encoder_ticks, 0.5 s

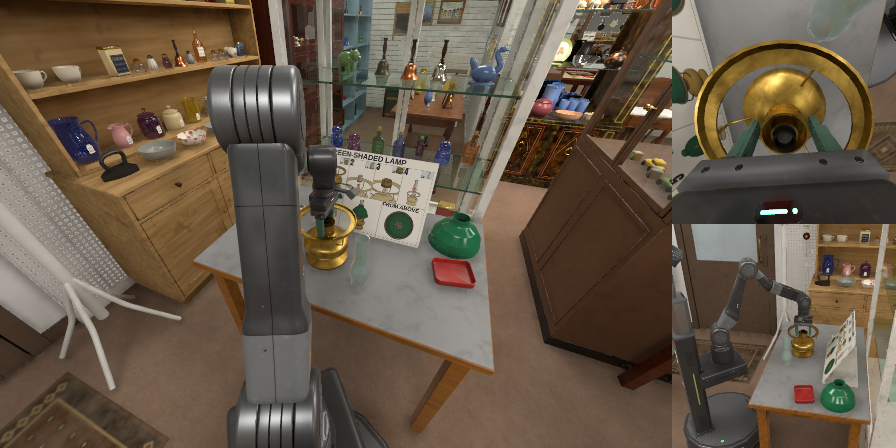R joints 19 34 82 0 65 -68, 513 -227 132, 0 0 -100, -76 66 0, 69. Torso joints 330. Camera -88 -32 643, 73 -28 -62, -36 -93 0
2267,2432,2976,2048,2784,1271,69,330

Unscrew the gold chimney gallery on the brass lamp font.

2267,2433,2975,2050,2785,2025,69,330
